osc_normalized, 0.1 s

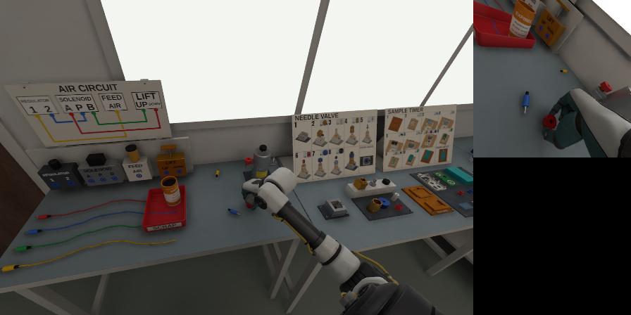R 462 -373 21, 0 0 -100, 100 7 0, 12, tips 15 27 124, 15 64 125, 6 44 72, -10 40 64, -21 39 57. Base. Head -33 35. Camera 95 -53 624, 65 -44 -62, -54 -84 3

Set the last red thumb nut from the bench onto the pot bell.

[-0.001, -0.002, 0.029, 0.000, 0.000, 0.000, 1.00, 0.000, 0.000, 0.000, 0.000, 0.000, 0.000, 0.000, 0.001, -0.008, 0.000, 0.000, -0.008, 0.000, 0.000, 0.000, 0.000, 0.000, 0.000, 0.000, 0.000]
